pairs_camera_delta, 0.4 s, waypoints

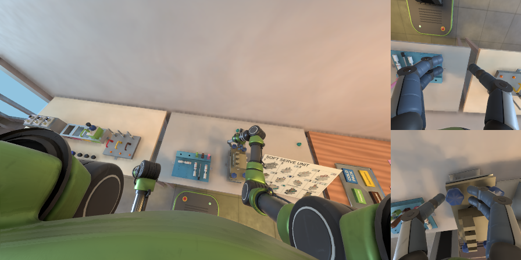R 291 119 959, 1 51 86, 96 22 -14, 43, tips 0 -30 145, 12 29 147, -12 31 147. L -263 274 749, 0 51 86, -99 -14 9, 48, tips 0 33 145, 12 -32 146, -12 -32 147. Base. Camera 1022, 0 -51 -86

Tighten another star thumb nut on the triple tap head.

R: position x=-1 y=-2 z=-1 rotation rx=-0.4 ry=-19.0 rz=-30.2 grip=-1 thumb thumb_x=+0 thumb_y=+0 thumb_z=+0 index index_x=+0 index_y=+0 index_z=+0 middle middle_x=+0 middle_y=-2 middle_z=+0 | L: position x=-1 y=+0 z=+0 grip=-1 thumb thumb_x=+0 thumb_y=+0 thumb_z=+0 index index_x=+0 index_y=+0 index_z=+0 middle middle_x=+0 middle_y=+0 middle_z=+0 | base forward=+0 left=+0 turn_left=+0.0
